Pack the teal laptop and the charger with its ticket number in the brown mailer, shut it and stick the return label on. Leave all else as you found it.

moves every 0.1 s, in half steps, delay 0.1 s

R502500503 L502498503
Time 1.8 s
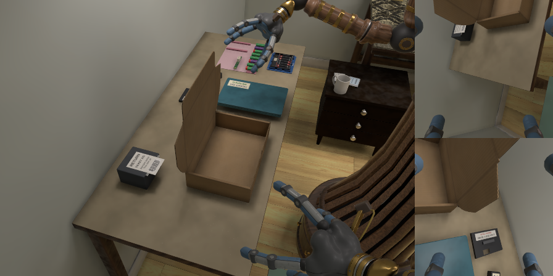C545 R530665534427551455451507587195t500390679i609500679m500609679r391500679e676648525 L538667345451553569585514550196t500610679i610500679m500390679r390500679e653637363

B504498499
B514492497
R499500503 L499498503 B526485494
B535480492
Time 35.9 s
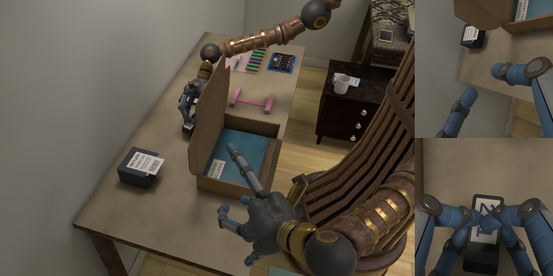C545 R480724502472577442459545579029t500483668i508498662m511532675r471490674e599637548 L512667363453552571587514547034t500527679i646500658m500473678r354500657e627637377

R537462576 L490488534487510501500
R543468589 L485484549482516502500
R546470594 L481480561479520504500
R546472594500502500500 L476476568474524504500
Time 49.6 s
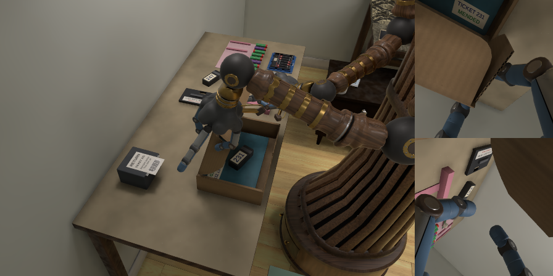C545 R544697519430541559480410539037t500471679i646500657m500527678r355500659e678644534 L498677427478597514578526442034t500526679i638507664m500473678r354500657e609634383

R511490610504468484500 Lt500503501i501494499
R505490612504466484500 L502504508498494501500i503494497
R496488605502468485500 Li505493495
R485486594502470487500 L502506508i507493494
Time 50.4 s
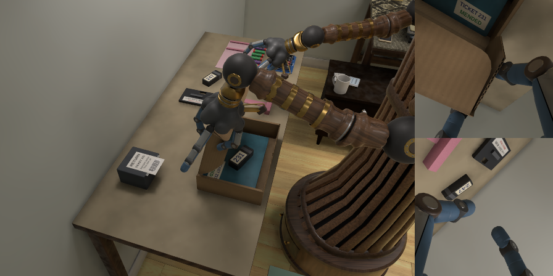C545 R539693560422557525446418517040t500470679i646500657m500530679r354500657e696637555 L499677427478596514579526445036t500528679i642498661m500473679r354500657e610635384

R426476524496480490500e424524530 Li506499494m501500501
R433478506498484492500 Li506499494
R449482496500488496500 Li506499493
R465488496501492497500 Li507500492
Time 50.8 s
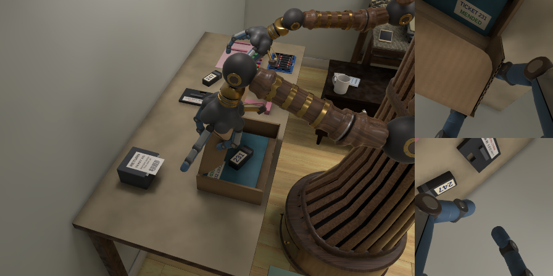C545 R523688565423563511438422510040t500470679i646500657m500530679r354500657e681642562 L499677427478596514579526445037t500528679i646498658m500472679r354500657e610635384

R482492497499496498500 Lt500501500m500502499
R493496500 Li504500494
Lt500501500i505500493
Lt500500501i505500493
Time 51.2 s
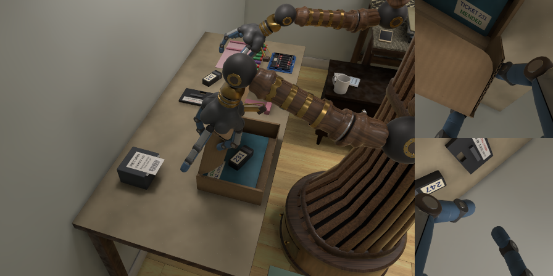C545 R517686564424564508436423508040t500470679i646500657m500530679r354500657e676644562 L499677427478596514579526445037t500528679i648499655m500472679r354500657e610635384

Lt500499500i506500492
Li506500491
Li507500491
R504500502 Li506500491m501502499
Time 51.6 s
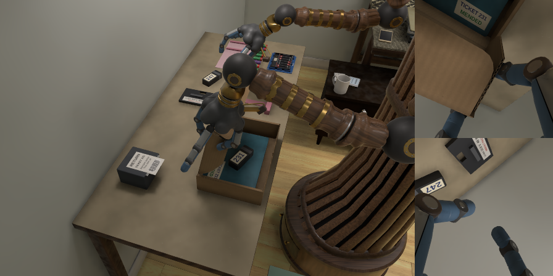C545 R517686564424564508436423508040t500470679i646500657m500530679r354500657e676644562 L499677427478596514579526445036t500528679i651499653m500472679r354500657e610635384

Li505500492
R503500501
Li504500494
Lt500499499i503500495m500503498
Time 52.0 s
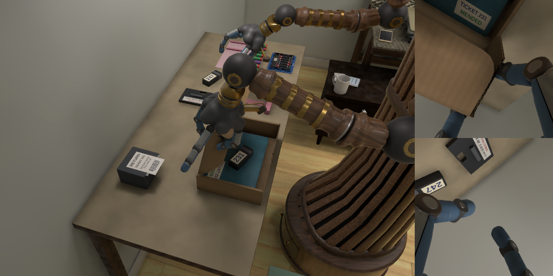C545 R518687564424564508436423508040t500470679i646500657m500530679r354500657e676644562 L499677427478596514579526445036t500528679i654500650m500472679r354500657e610635384

Li503500495
R505500497 Li503500495
R510502489 Li502499496
R518504480 Li502499496
R525506473 Li502499496
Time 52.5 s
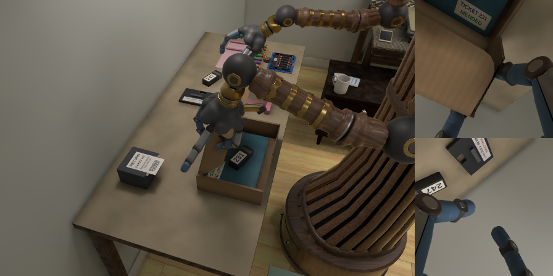C545 R518687563424564508436423508040t500470679i646500657m500530679r354500657e676644562 L499677427478597514579526445036t500528679i654501649m500473679r354500657e610635384

R533508466 Li502499496
R539510464 Li502499497m501503499
R543512462500502500500i501500499 Lt500498500i501499497
R543512462i502499498 Li501499497
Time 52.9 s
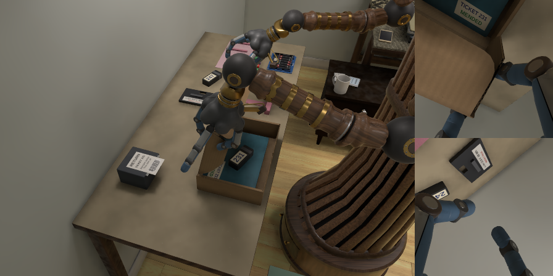C545 R525689556424564509437423508040t500470679i645501659m500530679r354500657e682642562 L499677427478597514579526445036t500528679i654500650m500473679r354500657e610635384

R537510461502504499500i502498498
R532510460502504499500i504497496
R525508457502504499500i506497495 L504504502499498503500i502498497
R521508457502504499500i507496493e505500492 L510506501499498505500t500497499m501502500
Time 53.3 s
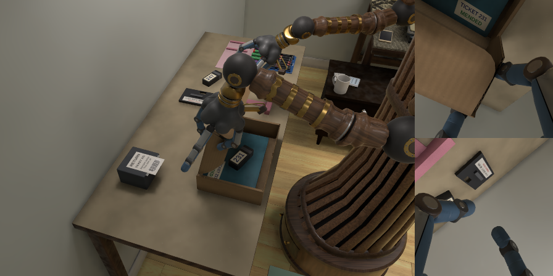C545 R532691548424564511437423511040t500470679i641502662m500530679r354500657e688640560 L499677428478597514579526445036t500528680i653501650m500473679r354500657e610635384

R520508460i508496493 L520510497502498511500i502499497
R521510466500500500500i509497492 L527516495503498517500t500498498
R520512476i507497494 L529518494503498517500i501499497
R518510484i509499492 L526516496502496515500i501500497m501503499e571536574
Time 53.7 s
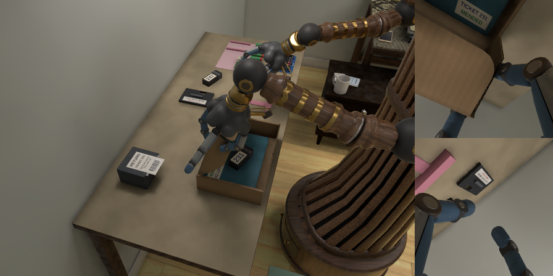C545 R537693540425564514437423513040t500470679i643499660m500530679r354500657e690640558 L502679426471594517577533445035t500527679i653499650m500472679r354500657e620640388

R516510488 L524518497502498515500e568536599
R513512490i508500492 L524518497502498515500e564530620
R511512491i506501494 L521514499501496513500t500498500e553520632
R512510493i505502495 L518514498501496513500m501503498e539510640
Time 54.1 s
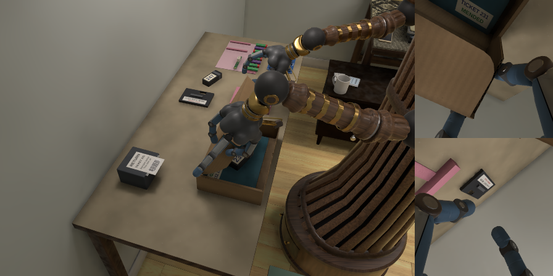C545 R540696537425564514437423512040t500470679i647498657m500530679r354500657e692639558 L507681425460589521572544447035t500527678i653499651m500472679r354500657e635647408

R513510494 L518516498500498512500i502500497e530502634
R511512495i505501495 L520518497500498512500e525494618
R511512495500500500500 L520518497500498512500m501504498e525490598
R513510494i504501495 L521520496500498512500t500499500e526488580
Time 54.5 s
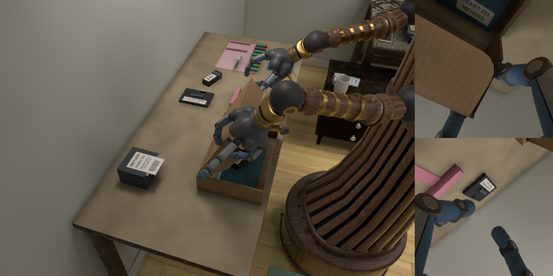C545 R542698536424564513437423512040t500470679i648499656m500530679r354500657e694638558 L510683424452585523568552449035t500527679i653499651m500472679r354500657e641648433

R516516492i503501496 L526526496503498517500e537486583
R521528492 L537538491507498526500e548478597
R524536493i502501497 L544546492508498533500i502501497
R524538493i502501498 L544550492508496533500
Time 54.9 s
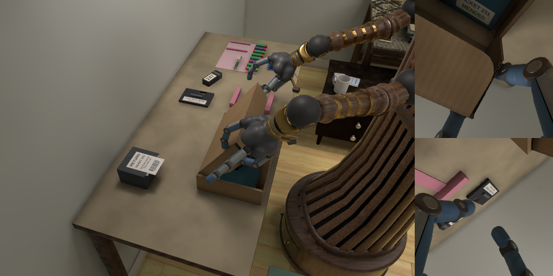C545 R546702535425564513437423512040t500470679i647500657m500530679r354500657e696637557 L515687422441577527560563451035t500527679i653499651m500472679r354500657e648645450

R519536493i501501498 L538548493509496530500t500500499m501504498
R513532494i502501497 L529542494507498526500i502501496
R509522495i502501496 L523532495504498518500i502500496
R507514496i502501496 L518524498503496512500i502500496m501504499
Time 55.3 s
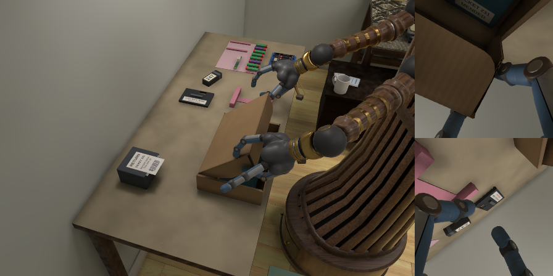C545 R550710534424564513437423512040t500470679i643500660m500530679r354500657e698637556 L522695420426560531545578457035t500528679i653500651m500473678r354500657e655641461

R506508499i505501494 L512516500i502500496
R504502500i506500493 L507508503500498504500t500497499i494500506m500504498r501500501
Ri508500491 Lt500494497i490500510m500508496r505500504
Ri509500489 Li489500511r507500506
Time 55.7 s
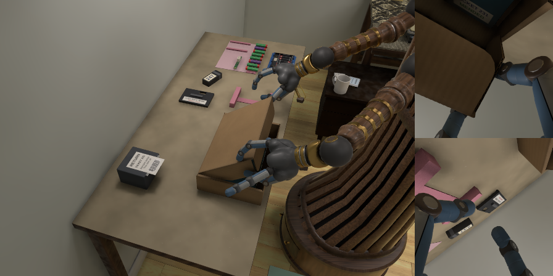C545 R551713533424564513437423512040t500470679i640501663m500530679r354500657e698636555 L524697419423555532540581458035t500528679i652500651m500473679r354500657e657641463

Ri511500488 Lt500495498i489500510m501507497r508500506
Ri512500487 Lt500495498i489500509r508500506
Ri512500486 L502502499i490500509m502508497r508500506
Ri511500487 Li493500507r508500505
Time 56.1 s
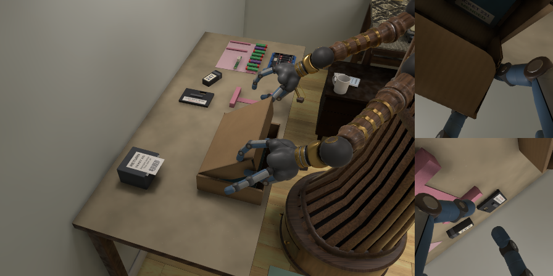C545 R551713533425564514437423512040t500470679i643500661m500530679r354500657e698636555 L524697420423555532540581458033t500526678i649500655m498474678r363500665e657641462

Ri510500487 Lm502507497r508500505
Ri510500487 Lt500498499i490500509m502505498r508500505
R502494503i510500487 Li489500509m502504498r506500504
R501490513500498500500i510500487 L502504499t500499500m502503499r501500501
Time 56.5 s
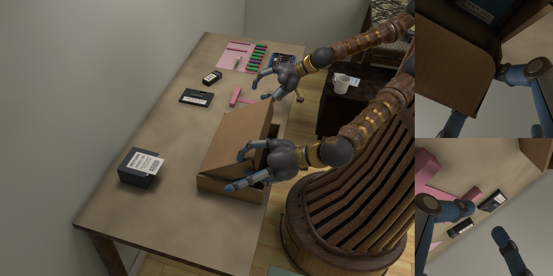C545 R551713534425564514437423512040t500470679i645500659m500530679r354500657e698637555 L524697420423555533540581458033t500526678i648500656m498474678r372500671e657641462

R500480526499496498500i510501487 L502506499500496504500i490500508r496500498
R497470537499496498500i510501487 L504510500i493499506m502503499r494500496
R489456540499494498500i507501490 L506512499500496507500t500500499m502502499r493500495
R480444533500494496500i498500502e489496547 L506512499500496507500i493499506r493500495e500494516
